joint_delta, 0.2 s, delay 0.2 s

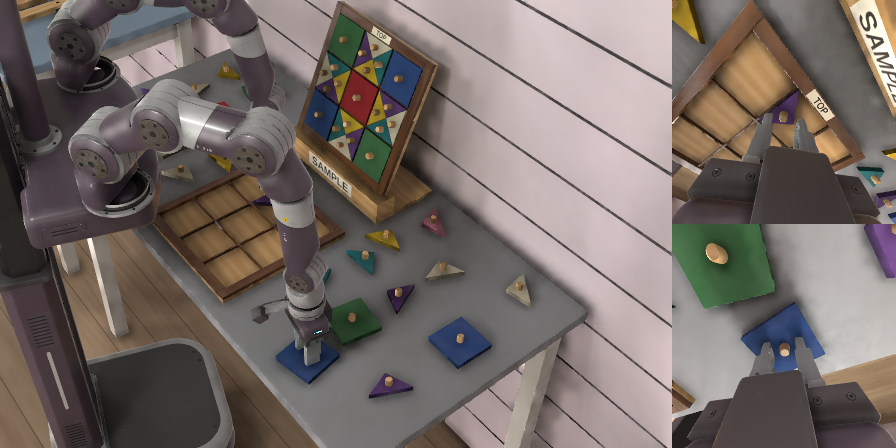R joints 40 53 27 92 1 7 -47, 340 -419 27, 0 0 -100, 12 -99 0, 32. L joints -26 44 34 88 -1 15 85, 400 27 62, 0 1 -100, 85 -53 0, 32. Torso joints 822. Base. Camera 29 -1441 1389, 24 68 -69, 95 -33 1

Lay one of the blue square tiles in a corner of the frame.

R499500500499501501500468 B500500500
